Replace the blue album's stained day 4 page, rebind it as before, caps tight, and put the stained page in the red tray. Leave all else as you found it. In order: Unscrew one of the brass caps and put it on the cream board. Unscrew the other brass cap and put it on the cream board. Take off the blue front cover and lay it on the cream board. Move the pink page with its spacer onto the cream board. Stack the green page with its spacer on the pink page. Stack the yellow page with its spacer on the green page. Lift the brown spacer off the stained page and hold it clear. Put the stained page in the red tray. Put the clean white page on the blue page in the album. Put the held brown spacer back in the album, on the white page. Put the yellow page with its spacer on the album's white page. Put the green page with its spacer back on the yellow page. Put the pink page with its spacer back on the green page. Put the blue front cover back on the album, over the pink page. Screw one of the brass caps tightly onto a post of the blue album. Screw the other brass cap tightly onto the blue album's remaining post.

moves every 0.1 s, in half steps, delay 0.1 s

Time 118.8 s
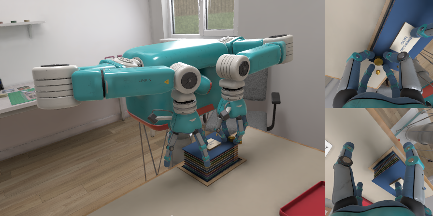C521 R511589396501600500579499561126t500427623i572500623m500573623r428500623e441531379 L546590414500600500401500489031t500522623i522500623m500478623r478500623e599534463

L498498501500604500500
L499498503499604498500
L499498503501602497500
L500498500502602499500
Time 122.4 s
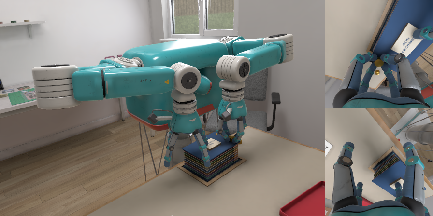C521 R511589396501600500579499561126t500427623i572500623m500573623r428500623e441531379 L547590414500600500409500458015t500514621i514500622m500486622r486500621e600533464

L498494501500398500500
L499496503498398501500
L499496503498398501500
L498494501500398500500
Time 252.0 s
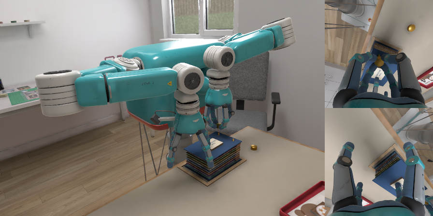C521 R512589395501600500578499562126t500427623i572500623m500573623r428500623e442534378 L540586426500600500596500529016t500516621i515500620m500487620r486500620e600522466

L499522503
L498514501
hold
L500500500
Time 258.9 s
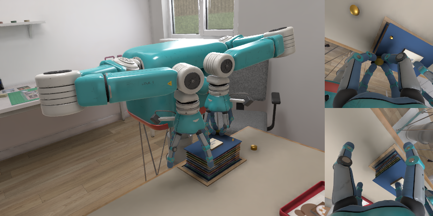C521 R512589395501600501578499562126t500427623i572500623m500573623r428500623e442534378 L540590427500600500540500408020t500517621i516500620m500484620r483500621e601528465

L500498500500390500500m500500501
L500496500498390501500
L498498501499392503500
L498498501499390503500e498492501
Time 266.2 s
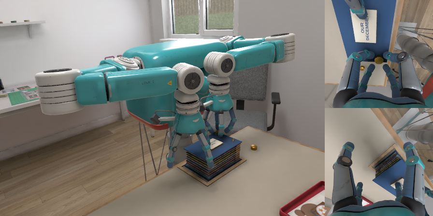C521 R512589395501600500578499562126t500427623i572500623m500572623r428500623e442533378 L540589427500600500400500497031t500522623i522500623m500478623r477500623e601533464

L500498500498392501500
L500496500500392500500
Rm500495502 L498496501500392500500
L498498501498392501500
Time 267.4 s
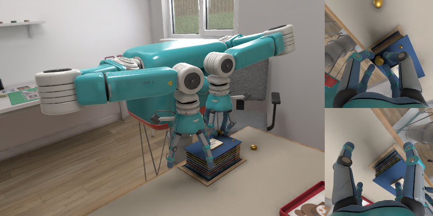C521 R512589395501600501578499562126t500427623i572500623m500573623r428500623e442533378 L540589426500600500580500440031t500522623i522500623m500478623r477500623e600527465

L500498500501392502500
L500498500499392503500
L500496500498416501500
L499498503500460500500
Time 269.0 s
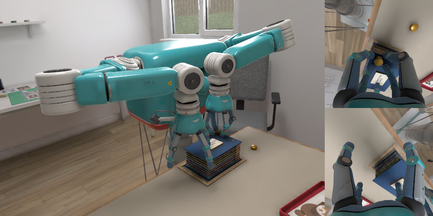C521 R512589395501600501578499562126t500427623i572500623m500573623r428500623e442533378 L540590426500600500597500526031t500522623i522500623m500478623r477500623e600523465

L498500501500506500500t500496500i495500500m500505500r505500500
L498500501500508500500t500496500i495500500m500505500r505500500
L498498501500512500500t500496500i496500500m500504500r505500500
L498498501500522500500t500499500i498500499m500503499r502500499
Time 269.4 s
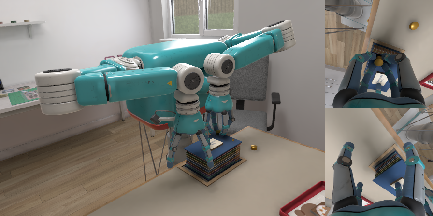C521 R512589395501600501578499562126t500427623i572500623m500573623r428500623e442533378 L540590426500600500598500521021t500517623i517500623m500483624r483500623e600523465

L501498502499536498500t500496498i492500496m500508496r507500496
Rm500495502 L501498502499564498500t500492496i487500493m500514493r513500493
L501498502502592499500m500514493
L501498502502606499500t500493496i487500493m500514492r513500493
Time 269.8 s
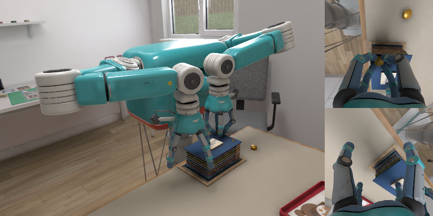C521 R512589395501600501578499562126t500427623i572500623m500573623r428500623e442533378 L540590426500600500598500482016t500515622i514500622m500485623r485500622e600525465

L501498502499608498500t500492496i487500493m500515492r514500493
L501496502499606498500t500491495i485500492m500516491r516500492
L501496502502606499500t500490495i484500491m500517491r517500491
L499496503502608499500m500517490
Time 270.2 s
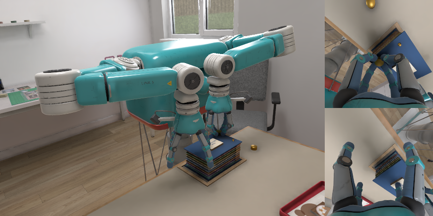C521 R512589395501600501578499562126t500427623i572500623m500573623r428500623e442533378 L540590426500600500556500417015t500514622i513500622m500486622r485500622e600528465

L499496503499608498500
L499496503499606498500
L501496502500608500500
L501496502500608500500
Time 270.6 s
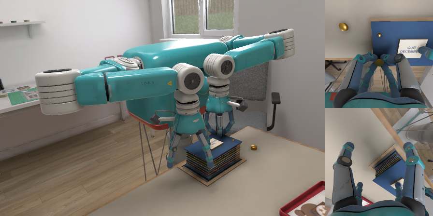C521 R512589395501600501578499562126t500427623i572500623m500573623r428500623e442533378 L540590426500600500478500403015t500515622i513500622m500486622r485500622e601530464

L499496503500608500500
L499496503501606497500
Rm500494503 L499496503501608497500
L499496503500608500500
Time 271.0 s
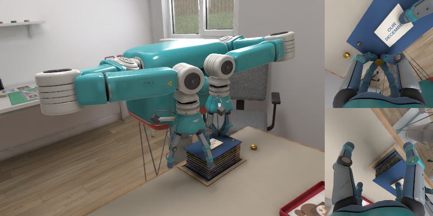C521 R512589395501600501578499562126t500427623i572500623m500573623r428500623e442533378 L540590426500600500414500449015t500515622i514500622m500486622r485500622e601532464

L499494503500606500500
L501494502499606498500
Rm500494502 L501496502501608497500
L501496502502608499500t500490494m500516491
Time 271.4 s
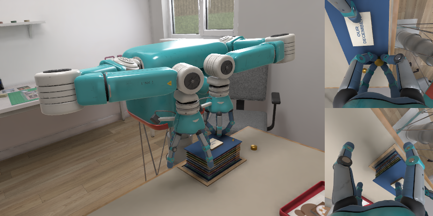C521 R512589395501600501578499562126t500427623i572500623m500573624r428500623e442533378 L540590426500600500404500528015t500515622i514500622m500486622r486500622e601533464

L501494502500606500500
L502494504500606500500
Rm500494502 L502496504499606498500
L501496502499608498500e499512498
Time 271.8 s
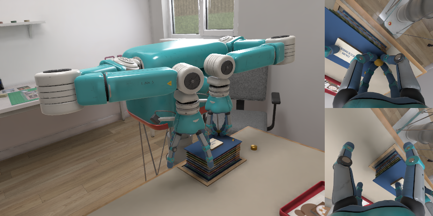C521 R512589395501600501578499562126t500427623i572500623m500573623r428500623e442533378 L540590426500600500454500589015t500514621i514500622m500486622r486500622e601535464

L501494502501606497500
L503494501502606499500
L501494502502608499500
L501494502499606498500
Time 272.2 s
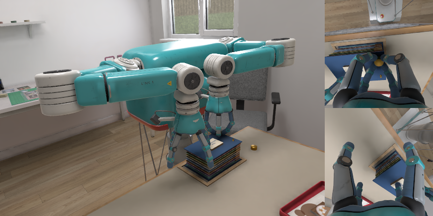C521 R512589395501600501578499562126t500427623i572500623m500573623r428500623e442534378 L540590426500600500533500594015t500514621i514500622m500486622r486500622e601537464

L501494502499598498500
L503494501500562500500
L503494501500522500500
hold
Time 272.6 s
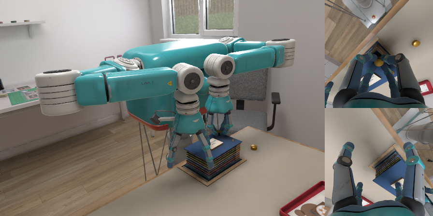C521 R512589395501600501578499562126t500427623i572500623m500573623r428500623e442534378 L540591426499600500579500561015t500514621i514500622m500486622r486500622e601537464

hold
L501492502499496498500t500493496i487500493m500513493r512500493
L501490502499492498500t500498499i495500498m500504498r504500498
L501490502500484500500t500501500i501500500m500499500r499500500
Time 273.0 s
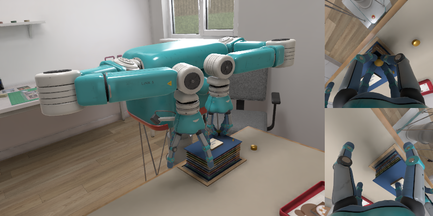C521 R512589395501600501578499562126t500427623i572500623m500573623r428500623e442534378 L540590426500600500579500562015t500514621i514500622m500486622r485500622e601537464

L503492501500470500500t500502500i502500500m500498500r498500500
L503494501500438500500t500503500i503500500m500498500r498500500
Rm500494502 L500496500500408500500t500504500i503500500m500498500r497500500
L498498501498394501500t500502500i502500499m500498499
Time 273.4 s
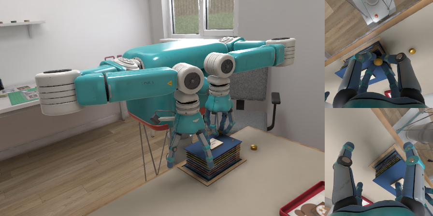C521 R512589395501600500578499562126t500427623i572500623m500573623r428500623e442534378 L540590427500600500553500585022t500517622i517500623m500482623r483500622e602536464

L498498501498392501500m500499499
L500498500500392500500t500501500i502500500m500497500r498500500
L498498501501392502500t500502501i503500501r498500501
L498498501499392503500t500503501i503500501m500497501r497500501
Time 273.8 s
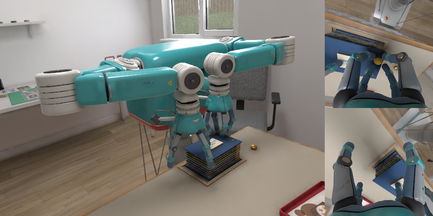C521 R513589395501600500578499562126t500427623i572500623m500573623r428500623e442534378 L540590426500600500474500596026t500519622i519500622m500480622r480500622e601535464

L500496500498392501500
L498496501500392500500
L498498501500392500500i501500500
L499498503500392500500
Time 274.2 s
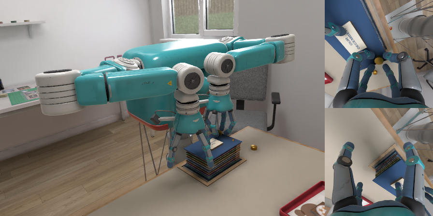C521 R512589395501600500578499562126t500427623i572500623m500573623r428500623e442534378 L540589426500600500411500546030t500522623i522500623m500478623r478500623e601534464

L501498502498392501500
L498498501498392501500
L498498501498390501500t500501500
L498498501500392500500
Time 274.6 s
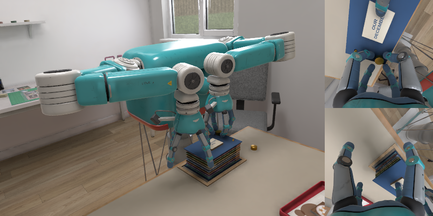C521 R513589395501600500578499562126t500427623i572500623m500573623r428500623e442534378 L540590427500600500406500466030t500522623i522500623m500478623r478500623e601532464

L500498500501392502500
L498498501499392503500
L498496501498390501500
L500496500500392500500
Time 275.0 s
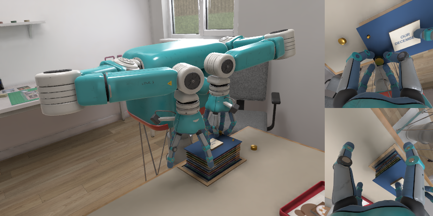C521 R513589395501600501578499562126t500427623i572500623m500573623r428500623e442534378 L540590427500600500461500408031t500523623i522500623m500478623r478500623e601530465

L500498500500392500500e501494502
L498498501500390500500
L498498501500390500500
L498498501498392501500
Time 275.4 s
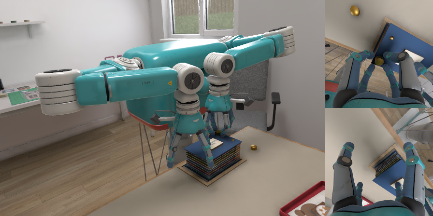C521 R513589395501600500578499562126t500427623i572500623m500572623r428500623e442534378 L540590427500600500541500409031t500523623i522500623m500478623r478500623e600528465

L500496500498392501500
L501496502501392502500
Rm500495502 L498498501501390502500
L498498501498392501500
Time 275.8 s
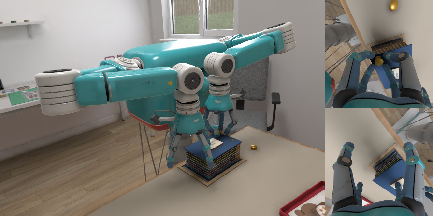C521 R513589395501600501578499562126t500427623i572500623m500573623r428500623e442534378 L540590427500600500595500468031t500523623i522500623m500478623r478500623e600525465

L498498501498398501500
L500498500500436500500
L500498500500478500500
L499498503
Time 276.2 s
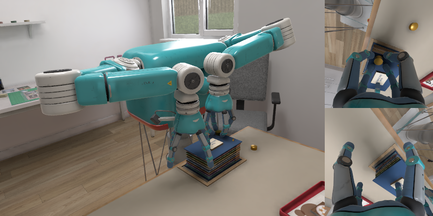C521 R512589395501600500578499562126t500427623i572500623m500573623r428500623e442534378 L540590426500600500597500526031t500523623i522500623m500478623r478500623e599522465

hold
Lt500497500i497500500m500504500r504500500
L498500501500504500500t500496500i496500500m500505500r505500500
L498502501500506500500m500505500r505500500
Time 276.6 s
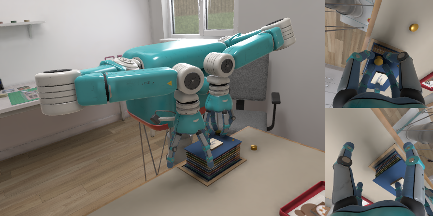C521 R512589395501600500578499562126t500427623i572500623m500573623r428500623e442534378 L540590427500600500597500526029t500521623i521500623m500479623r479500623e599522466

L498500501500508500500t500496501i496500501m500505500r506500500
L498498501500514500500t500496501i496500501m500504500
L498498501500524500500t500496500i496500500
L498498501502536499500t500498498i495500497m500505497r506500497
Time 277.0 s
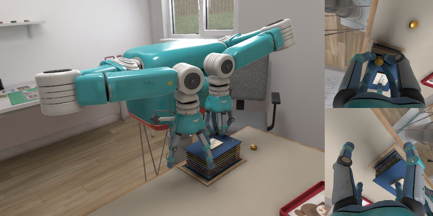C521 R512589395501600501578499562126t500427623i572500623m500573623r428500623e442534378 L540590427500600500599500517019t500516624i517500624m500484624r484500624e599523465

L498498501502564499500t500495496i491500494m500510494r511500494
L498498501500592500500i492500495m500510495
L501496502499606498500t500494497i491500495m500511495r512500494
L501496502499606498500t500494497i490500495m500511495r512500494
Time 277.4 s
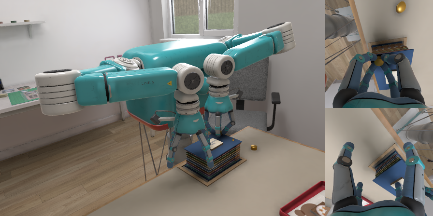C521 R512589395501600501578499562126t500427623i572500623m500573623r428500623e442534378 L540591427500600500593500463016t500515622i515500622m500486622r486500623e600525465

L498496501500606500500t500493497i489500495m500513494r513500493
L499494503500608500500t500494497i490500495m500511494
L501496502499608498500
L500496500499608498500r512500494
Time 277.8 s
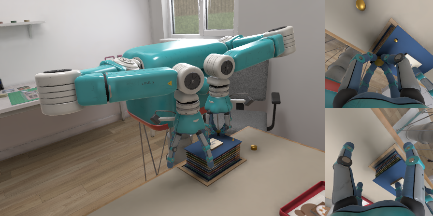C521 R512589395501600501578499562126t500427623i572500623m500573623r428500623e442534378 L540591427500600500537500407015t500515622i514500622m500486622r486500623e600528465

L498494501502606499500
Rm500494503 L499494503502606499500
L501496502499608498500
L501496502499608498500
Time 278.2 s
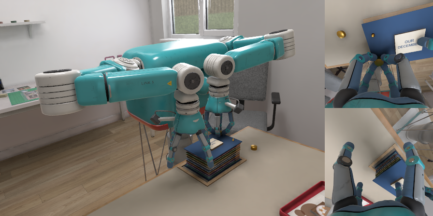C521 R512589395501600501578499562126t500427623i572500623m500573623r428500623e442534378 L540591427500600500459500409015t500515622i514500622m500486622r486500622e601530464

Rm500494502 L499496503500608500500
L498496501502606499500t500492496i488501494m500513493r514501492
L500494500500606500500t500494497i490501495m500511495r512501494
L498494501500606500500i490501495r512501494
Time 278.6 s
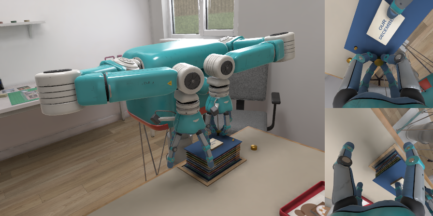C521 R513589395501600501578499562126t500427623i572500623m500572623r428500623e442534378 L540591426500600500406500467015t500515622i515500622m500486622r486500622e601532464

L499496503499608498500i490501495r511501494
L499496503499608498500i490501495r511501494
L499496503500606500500
L499496503502608499500
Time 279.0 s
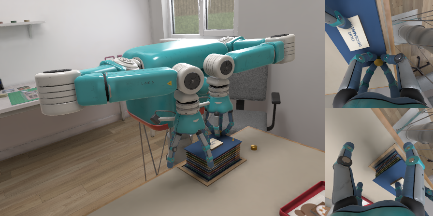C521 R512589395501600501578499562126t500427623i572500623m500573623r428500623e442534378 L540591426500600500411500546015t500515622i515500622m500486622r486500622e601534464

L500494500502608499500
L498494501500606500500t500494497i488501494m501513493r512501494
L499496503500606500500i489501495m501512494r511501494
L501496502499606498500i489501495m501512494r511501494
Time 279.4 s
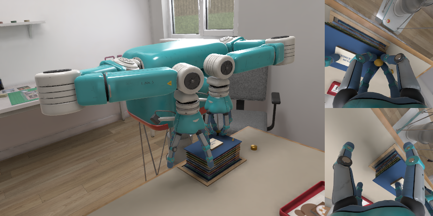C521 R512589395501600501578499562126t500427623i572500623m500572623r428500623e442534379 L539591426500600500472500596015t500515622i515500622m500486622r486500622e601535464

L499494503499608498500i488501494m501513493r512501494
Rm500495501 L499494503502606499500i489501495m501512494r511501495
L499494503502608499500i489501494m501513493r512501494
L499494503500600500500t500493496i487501493m501515492r515501492
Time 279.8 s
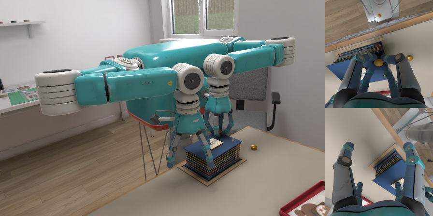C521 R512589395501600501578499562126t500427623i572500623m500573623r428500623e442534378 L539591426500600500559500581015t500515622i514500622m500486622r486500622e601536464

L501496502500562500500t500491496i485501492m501517491r517501491
L501496502500522500500i484501492m501518490r518501490
Rm500494503 Li484501491m501518489r517501490
Lt500491495i484501491m501518489r517501490
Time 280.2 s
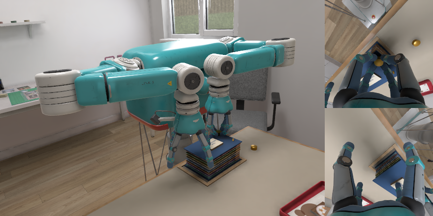C521 R512589395501600501578499562126t500427623i572500623m500573623r428500623e442534378 L540591426500600500579500561015t500514622i514500622m500486622r486500622e601537464

Rm500494503 L499494503t500493497i488501494m501514493r513501493
L499492503500498500500t500498499i496500498m500505498r505500498
L499490503500494500500t500501500i501500500m500499500r499500500
L501490502500484500500t500502500i502500500m500498500r498500500
L501492502500472500500t500503500i503500500m500497500r498500500
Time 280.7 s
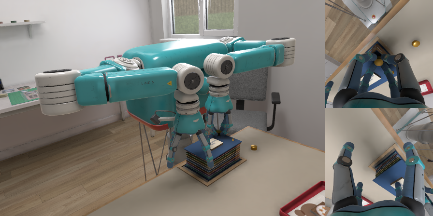C521 R512589395501600501578499562126t500427623i572500623m500573623r428500623e442534378 L540590427500600500575500566019t500516622i516500623m500483623r484500623e601536464

L498496501500440500500t500504499i504500499m500497499r497500499
L498498501500408500500t500504500i505500500m500495499r495500499e500506500
L498498501500396500500t500504501m500496500r495500500
L500498500500392500500i503500501
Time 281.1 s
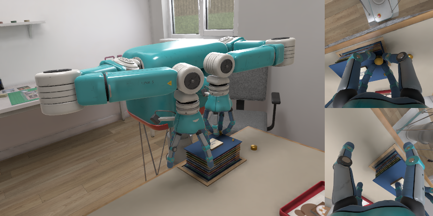C521 R512589395501600500578499562126t500427623i572500623m500573623r428500623e442534378 L540590427500600500534500594026t500520622i520500622m500480622r481500622e601536464

L500498500498390501500t500502501m500498501
L498498501498392501500
L499498503500392500500
L498498501501390502500
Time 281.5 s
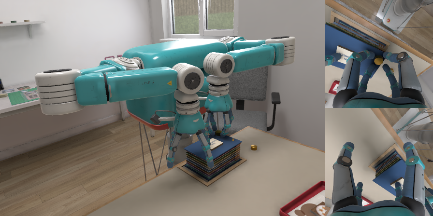C521 R512589395501600501578499562126t500427623i572500623m500573623r428500623e442534378 L540590427500600500455500589031t500522623i522500623m500478623r478500623e601535464

L500498500498392501500
L500498500498392501500
Rm500495502 L498496501498392501500
L498496501500392500500
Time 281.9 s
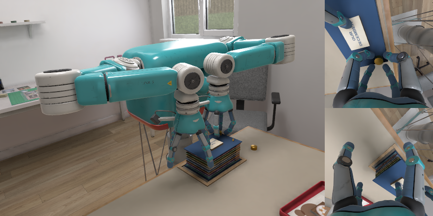C521 R512589395501600501578499562126t500427623i572500623m500573623r428500623e442534378 L540590427500600500404500527031t500522623i522500623m500478623r478500623e601534464

L501498502500392500500
L501498502501392502500
L498498501499392503500
L497498499498390501500
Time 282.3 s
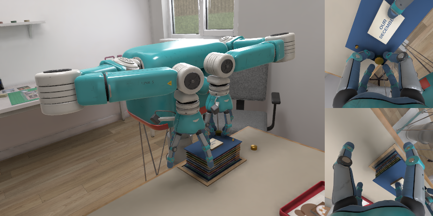C521 R512589395501600501578499562126t500427623i572500623m500573623r428500623e442534378 L540590427500600500414500448031t500522623i522500623m500478623r478500623e601533464

L498498501500390500500
L500496500500392500500
L500498500500392500500
Rm500495501 L498498501500390500500
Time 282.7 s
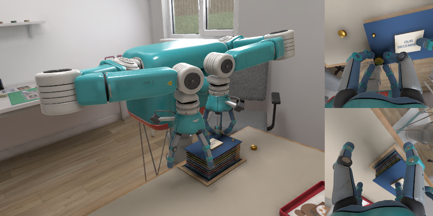C521 R512589395501600501578499562126t500427623i572500623m500573623r428500623e442534378 L540589426500600500480500402031t500522623i522500623m500478623r478500623e601531464

L498498501498392501500
L498496501498392501500
Rm500495502 L499498503500392500500
L501498502500392500500
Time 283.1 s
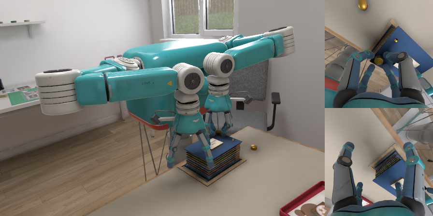C521 R512589395501600500578499562126t500427623i572500623m500573623r428500623e442534378 L539590427500600500558500419031t500522623i522500623m500478623r478500623e600528465

L500496500498390501500
L498496501499392503500e494482501
L498498501501392502500
L500498500500400500500
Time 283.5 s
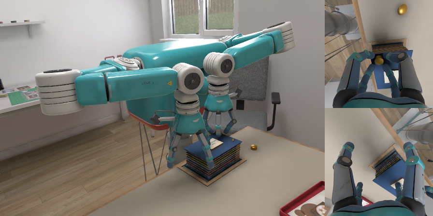C521 R512589395501600501578499562126t500427623i572500623m500573623r428500623e442534378 L539589427500600500600500498031t500522623i522500623m500478623r478500623e599524465

L500498500500438500500
hold
L498498501500496500500
hold
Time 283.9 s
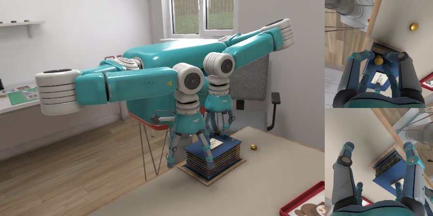C521 R512589395501600500578499562126t500427623i572500623m500573623r428500623e442534378 L540590426500600500597500526031t500522623i522500623m500478623r478500623e599522465

Rm500494503
Lt500496500i496500500m500504500r503500500
L499500503500504500500t500495500m500505500r504500500
L499502503500506500500t500495500i495500500m500505500
L498500501500508500500t500495500i495500500m500506500r504500500
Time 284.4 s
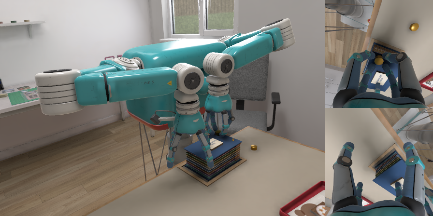C521 R512589395501600501578499562126t500427623i572500623m500573623r428500623e442534378 L539590427500600500597500525026t500519623i520500623m500480623r480500623e599523465

Rm500495502 L498498501500514500500i496500500r504500500
L500498500500522500500t500499500i499500500m500502499r501500500
L500498500500536500500t500495497i493500497m500508496r507500497
L498498501500566500500t500491494i488500493m500513492r513500493
